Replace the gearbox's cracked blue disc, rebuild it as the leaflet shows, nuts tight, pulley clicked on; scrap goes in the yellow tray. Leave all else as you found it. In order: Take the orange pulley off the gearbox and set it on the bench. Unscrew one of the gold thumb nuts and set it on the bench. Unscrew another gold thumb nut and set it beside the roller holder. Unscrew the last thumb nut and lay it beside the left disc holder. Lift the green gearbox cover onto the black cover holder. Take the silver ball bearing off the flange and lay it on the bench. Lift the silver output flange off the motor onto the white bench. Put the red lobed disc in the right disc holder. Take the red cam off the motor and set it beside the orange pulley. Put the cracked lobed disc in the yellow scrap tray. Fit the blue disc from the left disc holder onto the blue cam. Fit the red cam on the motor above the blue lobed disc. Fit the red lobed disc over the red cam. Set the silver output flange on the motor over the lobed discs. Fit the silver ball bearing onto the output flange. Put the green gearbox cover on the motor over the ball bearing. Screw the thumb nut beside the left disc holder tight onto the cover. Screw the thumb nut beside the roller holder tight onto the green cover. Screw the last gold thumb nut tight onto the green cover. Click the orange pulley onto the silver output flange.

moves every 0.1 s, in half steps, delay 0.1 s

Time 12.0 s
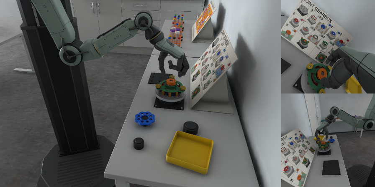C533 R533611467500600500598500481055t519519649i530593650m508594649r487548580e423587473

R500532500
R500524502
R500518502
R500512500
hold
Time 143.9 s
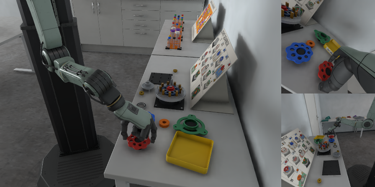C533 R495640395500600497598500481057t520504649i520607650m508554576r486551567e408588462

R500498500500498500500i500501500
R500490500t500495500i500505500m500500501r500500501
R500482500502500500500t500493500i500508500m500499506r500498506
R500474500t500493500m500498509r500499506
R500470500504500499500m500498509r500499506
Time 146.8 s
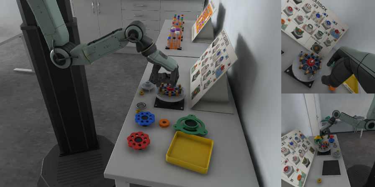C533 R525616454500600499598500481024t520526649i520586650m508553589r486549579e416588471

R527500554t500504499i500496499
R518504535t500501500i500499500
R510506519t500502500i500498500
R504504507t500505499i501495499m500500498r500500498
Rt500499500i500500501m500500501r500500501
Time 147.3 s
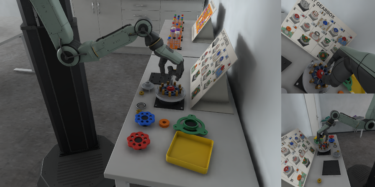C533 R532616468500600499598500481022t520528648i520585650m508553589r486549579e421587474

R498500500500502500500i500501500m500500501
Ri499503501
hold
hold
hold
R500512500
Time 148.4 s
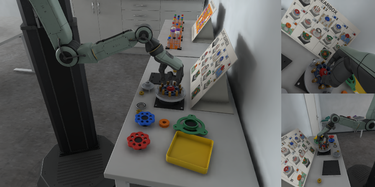C533 R533624468500600500598500480023t520527648i520585650m508553589r486549580e419587474

R500520500
R500514500
hold
hold
R498502500t500502500i500497500
Rt500505500i501494500
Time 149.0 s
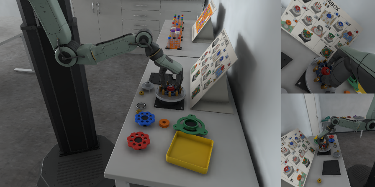C533 R533628468500600500598500480023t520527648i520585650m508553589r486549580e418588474

hold
hold
Rt500504500i500498500
Rt500502500i500495499m500500499r500500499
Rt500503499i500494498m500500496r500500496
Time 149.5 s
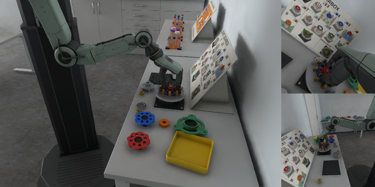C533 R533628468500600500598500480015t520532648i521580650m508553589r486549580e418588474

Rt500504499i501493498
R500502500i501494499m500500496r500500496
R500502500m500500496r500500497
Rm500500496r500500497
R500504500m500500496r500501497
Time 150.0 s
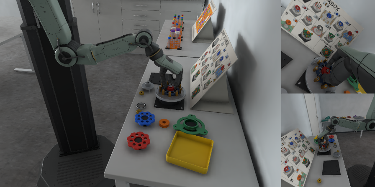C533 R533628468500600500598500480013t520533648i521578650m508553584r486549575e418588474

Rr500501497
hold
R498498500
R498490500
R500482500
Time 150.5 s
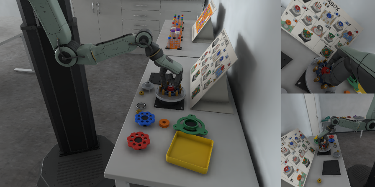C533 R533628468500600500598500480013t520533648i521578650m508553580r486550571e418588474

R500478500
R498480500
R500486500
hold
R500498500
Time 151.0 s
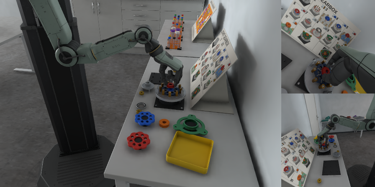C533 R533623468500600500598500480013t520533648i521577650m508553580r486550571e419588474

hold
hold
R500486500
R500472500
R499454496
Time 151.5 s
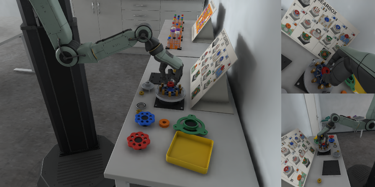C533 R533621468500600500598500480013t520533648i521577650m508553580r486550571e419587474

R493444486
R485452463
R474472440
R467500419
R465528411
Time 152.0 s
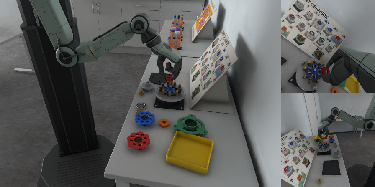C533 R528610458500600500598500480013t520533648i521577650m508553580r486550571e420587472

R467558419
R472576433
R479584451
R488586468
R492578482
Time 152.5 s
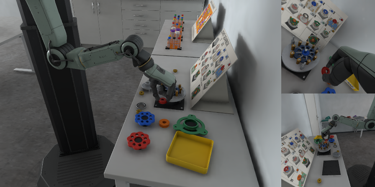C533 R521629439500600500598500480013t520533648i521577650m508553580r486550571e412589470

R496562491
R499544498
R498532501
R500522502t501505499i500496499
R500516500
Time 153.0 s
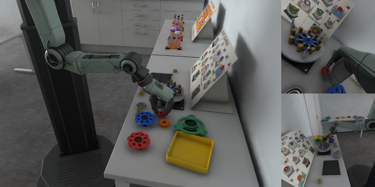C533 R520643437500600500598500480013t520533648i521577650m508553580r486550571e409589470

R500508500
hold
hold
Rt500502500i500498500
R500500500500498500500t500499500i500499500
Ri500501500
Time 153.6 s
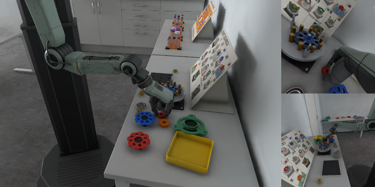C533 R520644437500600500598500480014t520532649i520578650m508553580r486550571e409589470

R500500500500502500500
Rt500499500i500502500
R500498500500498500500
R500486500t500495500i499506500m500500501
R500472500t500492500i499509500m500499504r500499504
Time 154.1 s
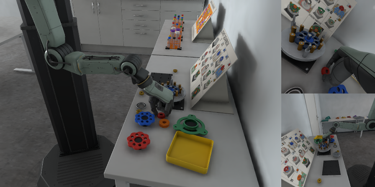C533 R520644437500600500598500481017t520530649i521580650m508553580r486550571e409589470

R502446507t500489500i499512500m500498505r500499506
R507422514t500489500i500512500m500498505r500499506
R513408528t500488500i500511500m500501505r500499504
R519404546t500488500i500511500m500502504r500500503
R526414567t500488500i500511500r500500502
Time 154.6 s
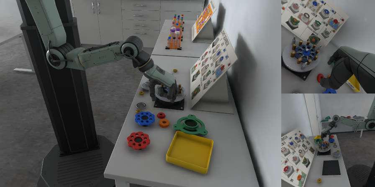C533 R522625442501600499598499481041t519515649i520597650m508551587r486548578e411589470

R533430583t500489500i500511500
R537454588t500489500i500510500
R536478586502500500500t500494500
R530504569
R520522551
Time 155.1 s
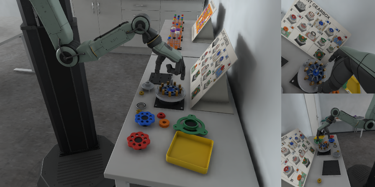C533 R531612464500600499598500481064t519499649i519612650m508553589r486548580e421587472

R510524527
R504520509
R500512502
hold
hold
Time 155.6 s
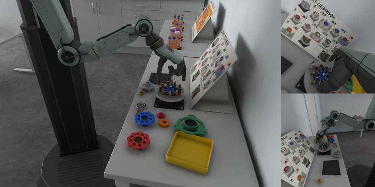C533 R533617469500600500598500481064t519499649i519612650m508553589r486548580e421587474

hold
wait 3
R500510500500502500500
R500522500
R500530498
R500532498
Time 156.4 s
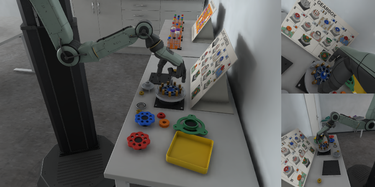C533 R533620469500600500598500480064t519499649i519612650m508553589r486548580e420587474

R498534500
R500534500
R500530500
R500522500
R500516500
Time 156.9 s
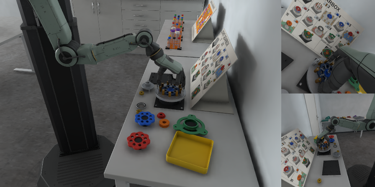C533 R533629469500600500598500480064t519499649i519612650m508553589r486548580e418588474

R500512500
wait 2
Rt500502500
Rt500505500i500497500
hold
Rt500505500
Rt500505500i500497500
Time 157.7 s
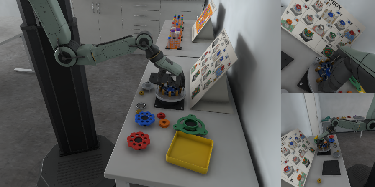C533 R533631469500600500598500480058t519504649i519610650m508553589r486548580e418588474

Rt500505500i500497500
Rt500505500i500497500
Rt500500501i500497500
Rt500499500i500496500
hold
R500496500i500501500
R498490500t500505500i500497500m500500499r500500499
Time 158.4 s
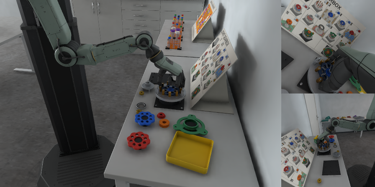C533 R533630469500600500598500480055t520505649i519606650m508553589r486548580e418588474

R500480500t500508500i500493500m500500496r500500496
R500474500t500508500i500492500
R500470500t500508500i501492500m500500496r500500496
R502468500t500501500i500500499m500500504r500500503
R502458500t500502500i500498500r500500504
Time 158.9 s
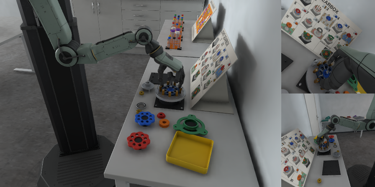C533 R533624469500600500598500480041t520515649i520597650m508553585r486549575e418588474

R501452496t500503500i500496500
R501462480500496502500t500504500
R505476458500492502500t500504500i500495500
R508490428500488500500t500504500i500495500
R511500402500486500500t500504500i500495500
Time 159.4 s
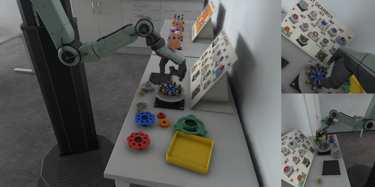C533 R534615463500600500599500484035t520518649i520593650m508553590r486549579e422587472

R510506387500488500500t500504500i500495500
R511506385500488500500t500504500i500495500
R511510385500488500500t500504500i500495500
R511512385500488500500t500504500i500495500
R511516385500488500500t500504500i500495500
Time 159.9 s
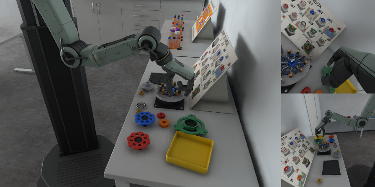C533 R537617431500600500600500497026t520524649i520585650m508553590r486549580e430584462

R511518385498490500500t500504500i500495500
R511522385498490500500t500504500i501495500
R512524388499488498500t500505500i501495500
R510526397499488498500t500505500i501495500
R509528409498490500500t500505500i500495500
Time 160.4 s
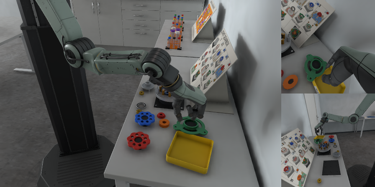C533 R540623400500600500600500509016t520530649i521577650m508553590r486549580e440575444

R508532428498492500500t500505500i500495500
R506532446498492500500t500505500i500495500
R502528468498494500500t500505500i501495500
R502520486t500505500i501495500
R500510498t500505500i501495500
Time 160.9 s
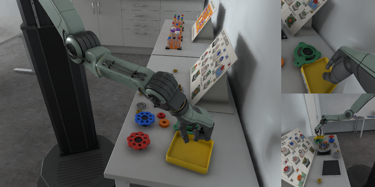C533 R541631384500600500599500516005t520538649i522570650m508553590r486549580e448565431

R500502502t499505500i500495500
R500500502500498500500t499505500i500495500
Rt499505500i500496500
Rt500505500
Rt500505500
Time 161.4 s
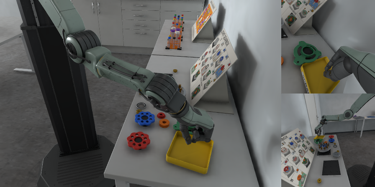C533 R541632384500600500599500517000t519545649i522563651m508553590r486549580e448564430

Rt501502499i501497499
Rt501506498i501493498m500500498r500500498
Rt501509497i502491497m500499496r500500496
hold
Rt501508498m500500497r500500497
R499492510500504500500t500496500i499504501m500500499r500500499
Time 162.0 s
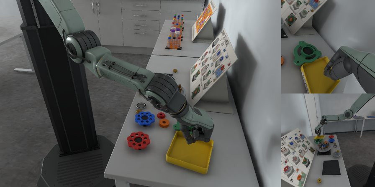C533 R541632384500600500599500517000t519548649i523562650m508552586r486549576e448564430

R498482522500506500500t500472502i497529503m500500502r500500502
R494476546500508500500t500456501i497541502m500500504r500500504
R493472566500510500500t500458499i497544498r500500504
R490474586500510500500
R490474603500512500500
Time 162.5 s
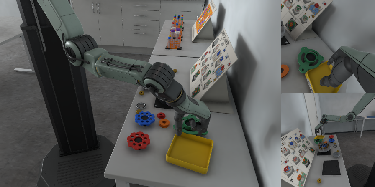C533 R540627393500600500599500511048t520510650i520600653m508552589r486548579e443572439

R489474615500512500500
R489476617502512500500t500499500
R487478616502512500500
R486480618501512502500
R488482619501512502500
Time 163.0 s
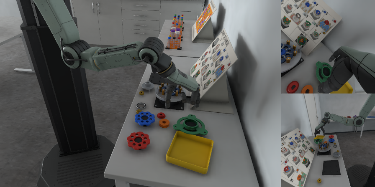C533 R537620424501600500600499499064t519499648i519613650m508552589r486549579e432582457

R491484617502512500500
R489486615500510500500
R489490609500510500500
R490494595502510500500
R493498577502510500500
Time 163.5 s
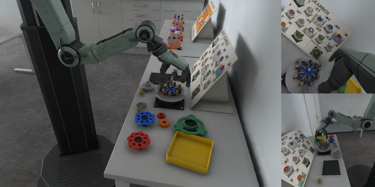C533 R534616456500600499599499487064t519500649i519613650m508552589r486549579e423586470

R494502554502508500500
R496508532502506500500
R498506514
R499504504
R500500500500500500500
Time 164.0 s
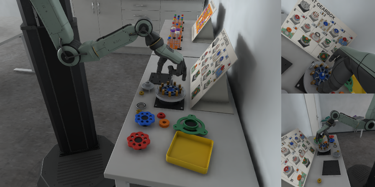C533 R533616469500600500598500480064t519500649i519613650m508552589r486549579e421587474

R500500500
hold
hold
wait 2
R500510500
R500522500
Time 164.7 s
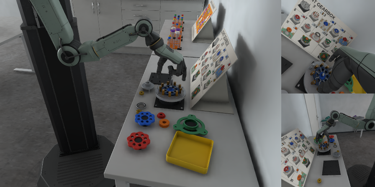C533 R533617469500600500598500480064t519500649i519613650m508552589r486549579e421587474

R500530500
R500532500
R498534500
R498534500
R500530500
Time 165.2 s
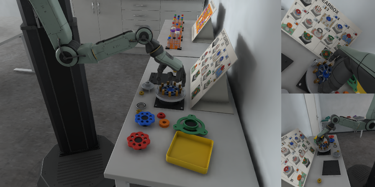C533 R533626469500600500598500480064t519500649i519613650m508552589r486549579e419588474

R500524500
R500516500
R500510500
R500506500
hold
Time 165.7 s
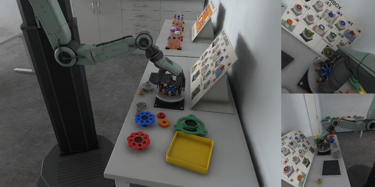C533 R533631469500600500598500480064t519500649i519613650m508552589r486549579e418588474

hold
Rt500504500i500496500
Rt500506500i500495500
Ri500495500
Rt500506500i500494500
Rt500506500i500494500
Rt500506500i501494500
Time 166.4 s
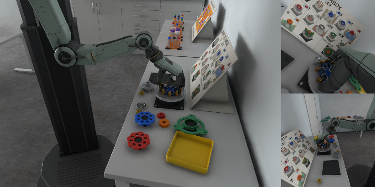C533 R533631469500600500598500480056t519505648i519607650m508552589r486549579e418588474

Rt500502500i501498500
Rt500505501i501495501m500500499r500500499
Rt500509501i500491501m500500496r500500497
Rt501512500i501489500r500500496
R500500500i501489500m500500496
R500496500m500500496r500500497
R500492500m500500496r500500497
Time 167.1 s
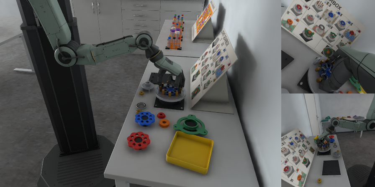C533 R533631469500600500598500480052t520507649i519605650m508553585r486549576e418588474

R500486500t500510500m500500496r500500497
R500480500m500500496r500501497
R500476500r500501497
R500476500m500500497r500501497
R500480500
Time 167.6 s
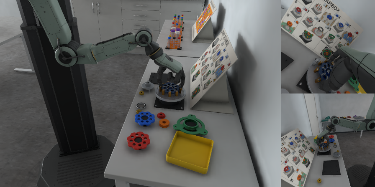C533 R533626469500600500598500480052t520507649i520605650m508553579r486549571e418588474

R500490500m500501498r500501498
hold
hold
Rm500501499r500501499
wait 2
R500486500
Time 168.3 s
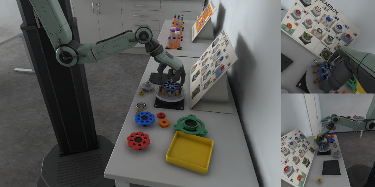C533 R533624469500600500598500480053t520507649i520605650m508554576r486551568e419588474

R500470500
R501462496
R501462490500498502500
R503472466500494502500
R507486440500490500500
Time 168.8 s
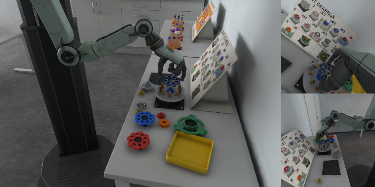C533 R533616468500600500598500482053t520507649i520605650m508554576r486551568e421587474

R510496414502488500500
R510502395500488500500
R512506389500488500500
R510510389500488500500
R510510389498488500500
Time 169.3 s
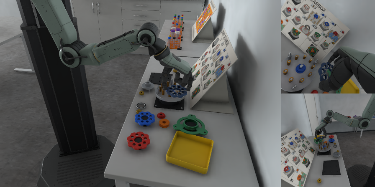C533 R536616441500600500600500493053t520507649i520605650m508554576r486551568e427585466

R510512389498490500500
R512516389500490500500
R512518389500490500500
R511520391498490500500
R511524393499488498500
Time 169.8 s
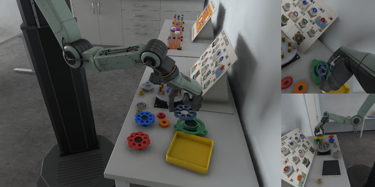C533 R539620410499600501600501504053t520507649i520605650m508554576r486551568e437579451

R509528401499488498500
R508530413498490500500
R507530432498492500500
R504530452498494500500
R503526474498496500500
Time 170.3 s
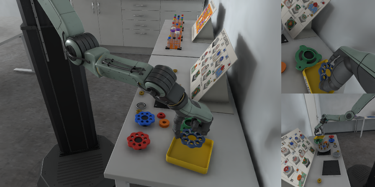C533 R541629386500600501599500515053t520507649i520605650m508554576r486551568e446568434

R501516490498496500500
R500508498
hold
Rt501510500
hold
